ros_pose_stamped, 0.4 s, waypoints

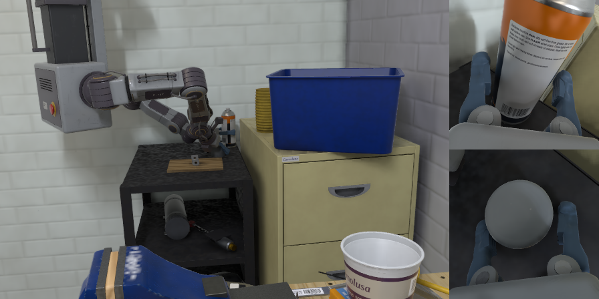R 515 -95 923, 64 33 -69, 46 -89 0, 72. L 635 7 968, 100 -3 -7, -3 -100 0, 72. Base. Camera -424 -1532 1363, 54 80 -25, 82 -57 -4
right_pose: {position: {x: 0.5148, y: -0.0946, z: 0.9226}, orientation: {x: -0.894, y: -0.217, z: -0.381, w: 0.090}}
right_gripper: {position: 0.0720}
left_pose: {position: {x: 0.6352, y: 0.0071, z: 0.9675}, orientation: {x: 0.730, y: -0.010, z: 0.683, w: 0.011}}
left_gripper: {position: 0.0720}
base: {forward: 0.0000, left: 0.0000, turn_left: 0.000}

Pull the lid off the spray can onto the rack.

right_pose: {position: {x: 0.4914, y: -0.1056, z: 0.9515}, orientation: {x: -0.894, y: -0.218, z: -0.381, w: 0.090}}
left_pose: {position: {x: 0.5987, y: 0.0079, z: 0.9701}, orientation: {x: 0.730, y: -0.011, z: 0.683, w: 0.011}}
